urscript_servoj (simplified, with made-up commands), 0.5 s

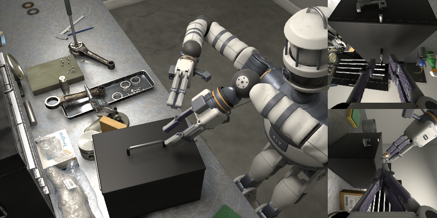R joints 141 82 83 134 -87 -21 106, 424 -141 203, 66 74 -10, 7 8 99, 0. L joints 156 16 85 90 -89 -73 68, 499 -19 234, 74 -20 -65, 20 98 -8, 36. Torso joints 391. Camera 760 452 929, -30 -60 -74, -89 45 0
right: servoj([2.4663, 1.4344, 1.4450, 2.3370, -1.5104, -0.3605, 1.8480])
right: rq_move(255)
left: servoj([2.7247, 0.2872, 1.4800, 1.5654, -1.5557, -1.2738, 1.1954])
left: rq_move(179)
set_torso([0.391])

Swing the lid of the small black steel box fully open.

right: servoj([2.4643, 1.4373, 1.4480, 2.3326, -1.4809, -0.3444, 1.8181])
right: rq_move(254)
left: servoj([2.7196, 0.2759, 1.4599, 1.5717, -1.6138, -1.2429, 1.2272])
